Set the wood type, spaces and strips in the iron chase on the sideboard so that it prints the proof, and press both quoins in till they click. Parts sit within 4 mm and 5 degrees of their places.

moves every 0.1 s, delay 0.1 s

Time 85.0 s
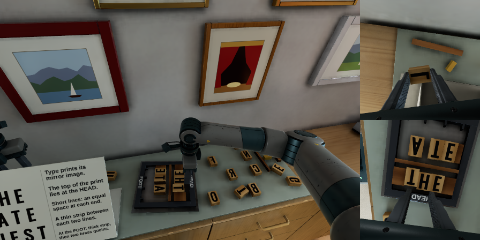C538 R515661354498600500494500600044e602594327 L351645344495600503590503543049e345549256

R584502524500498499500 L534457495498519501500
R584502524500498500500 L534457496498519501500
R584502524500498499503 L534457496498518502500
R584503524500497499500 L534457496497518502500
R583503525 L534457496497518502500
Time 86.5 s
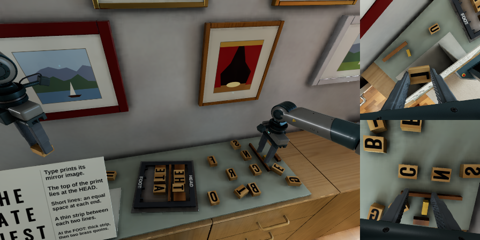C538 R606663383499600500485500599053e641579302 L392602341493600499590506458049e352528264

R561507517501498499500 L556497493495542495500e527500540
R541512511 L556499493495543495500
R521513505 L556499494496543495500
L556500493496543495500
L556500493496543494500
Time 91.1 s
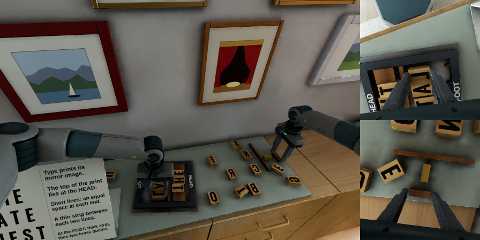C538 R628673391500600500482500598061e638582303 L479671338500600497400500498049e403573311

hold
hold
R499500498500501500479 L500501498500500500510
L500501498500500500505
hold
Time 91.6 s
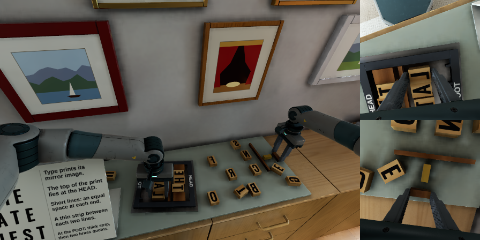C538 R628673391500600500482500598048e638582304 L479672338500600497400500498059e404573311

hold
R500495498 L499496498
R500487498 L499487498
R494475496501501500500 L493477502500497501500
R484462492501505500500 L482468510500491501500e493480500
R469461486500510500500 L467470520501484501496e485483496
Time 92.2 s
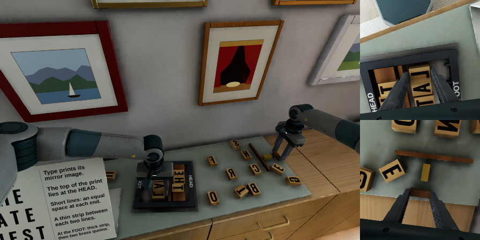C538 R627670390500600500483500599048e639581303 L479669338500600497400500498054e403572310

R452471478500516500500 L454480529501478501500e477489491
R438485473499520500500 L444491536502473501490e476499489
R431495471500522500500 L439499540502471501500e477504488
R429499469499523500500 L437502540502470501494e482506490
R428501469500523501500 L437502537502470501500
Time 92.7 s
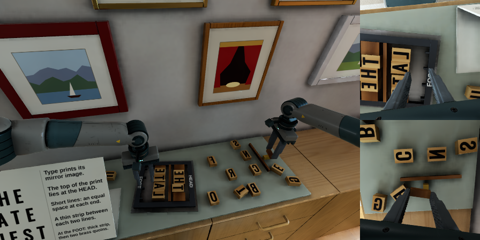C538 R610660384501600501502499600048e643577300 L463662350500600498404499471044e393566307

R428501468500524501500 L437502532503470500495
R428501467500524501500e474515525 L437502526503471500500
R427501467500524501500e471517527 L437502520503473500497
R427500468500524501500e467518530 L438502515503474500500
R427501469500524501500e464520531 L440502510503476500500
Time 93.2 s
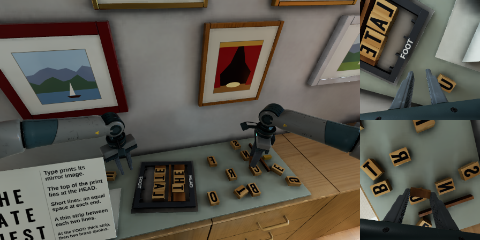C538 R581660371500600501536499593048e638581305 L437662363500600501425500434030e380566299

R428501468499524500500 L442502505503477500500
R427501468499524500500 L443501501503478500500
R427500468500524500500 L444501499502479500500
R427501468500524500500 L444501498502479500500
R428500468500524500500 L445501497502479500500
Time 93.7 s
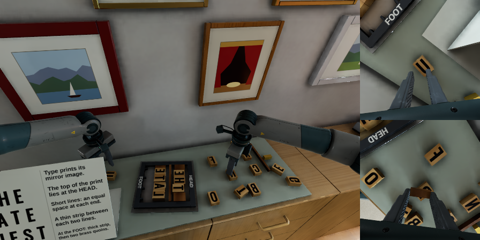C538 R553660360501600500563499578048e626588314 L415663366500600504448503415030e370566290

R428501468500524501500 L446501497502479500500
R428501469500524501500 L446501497503480500500
R428501469500524501500 L445501497503480499500
R428501468500524500500 L445501496503480499500
R427501468500524500500 L446501496502479499500
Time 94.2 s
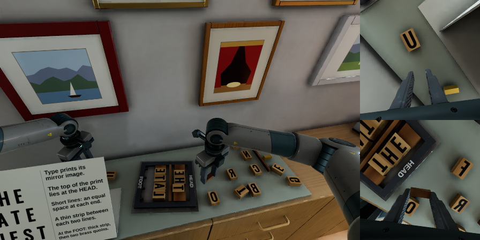C538 R529661350500600500582500557048e611596321 L397663365499600506470506405030e363566283

R427501468500524500500 L446500497502479499500e500507499
R428501468500524500500e425519517 L446500498502479499500
R428500469500524500500e426507518 L446500498503480499500
R430500469500524501500e427503516 L453504497503482499500
R432500470501523501500e429496514 L465510497502487499500
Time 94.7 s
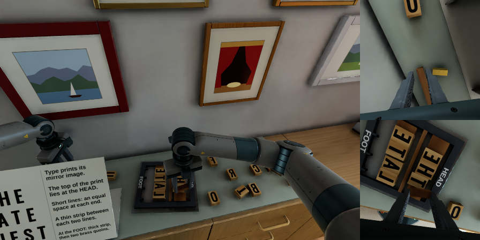C538 R499661337501600500597499525048e581604330 L374663365499600509500509400030e356566275

R443505473500520501500e440494511 L479512497501492500500
R459511481500514501500 L490510498
R478514488 L498505498500498501500
R491511494500504501500 L501501499
hold
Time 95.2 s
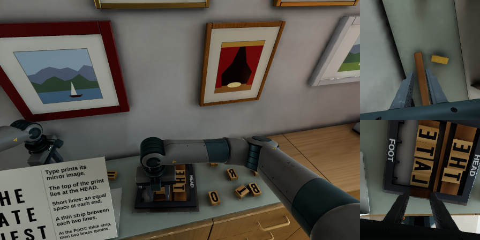C538 R481664330500600500600500504048e566604332 L367667365499599510510510401030e357568274

hold
hold
L500500498
hold
R502502498
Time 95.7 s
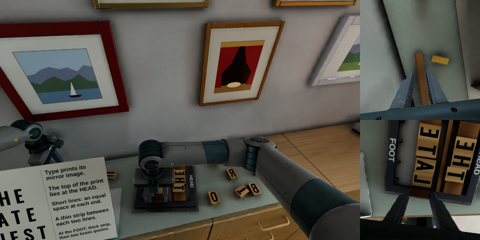C538 R480665330500600500600500503048e565605332 L367667365499599510510510401030e356568274

R502505499500500499500
R502508499
R502511499
R501510500
R501507504
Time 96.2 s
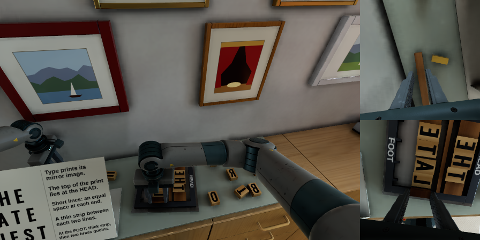C538 R480666330501600500600499503048e565605331 L367667365499599510510510401030e356568274

R501503508
R501501510
R501500509
hold
R501502502
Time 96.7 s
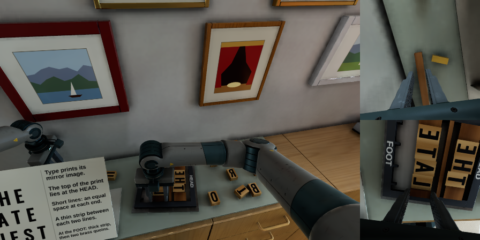C538 R480668333501600500600499503048e566605331 L367667365499599510510510401030e356568274

R501504499
R501506499
R501508499
R501509498
R501510498
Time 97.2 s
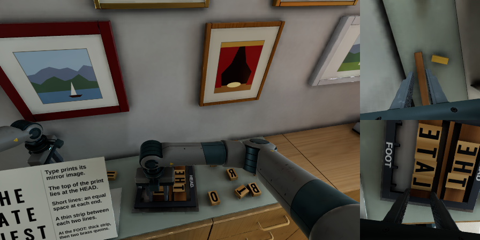C538 R480669333501600500600499503048e566606331 L367667365499599510510510401030e356568274

R501508498
hold
hold
hold
hold
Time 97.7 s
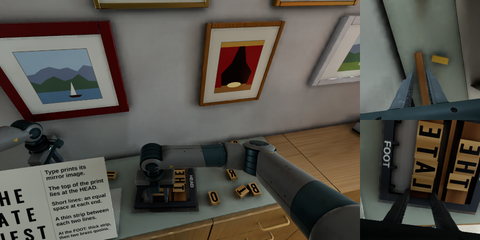C538 R480672333501600500600499503048e566607331 L367667365499599510510510401030e356568274

R501501499500500500510
R501501499500500500505
hold
hold
hold
hold
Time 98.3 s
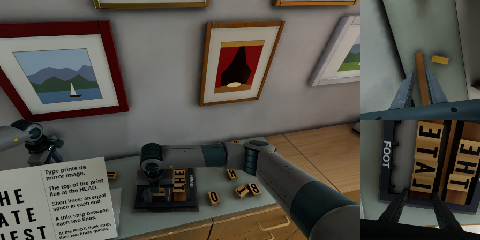C538 R480672333501600500600499503058e566607330 L367667365499599510510510401030e356568274

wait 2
R501496498
R501488498
R508477502
R521468509500499500500
R539469519501498500500
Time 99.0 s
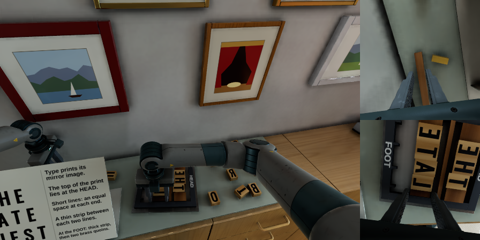C538 R480669333501600500600499503053e566606331 L367667365499599510510510401030e356568274

R556479528
R568490535501497500496
R574498537501497500500
R576501539501497500494
R577501539501497500500
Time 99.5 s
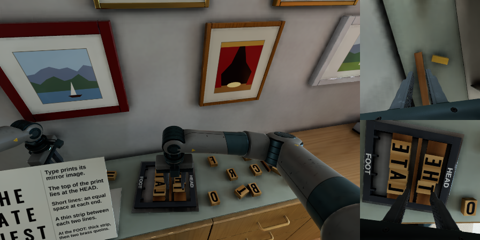C538 R502661345500600501600500506046e590597331 L367667365499599510510510401030e356568274

R577502540501497500500
R577502539501497500500
R577502540501497500494
R577502540501497500500
R577502540502497500500
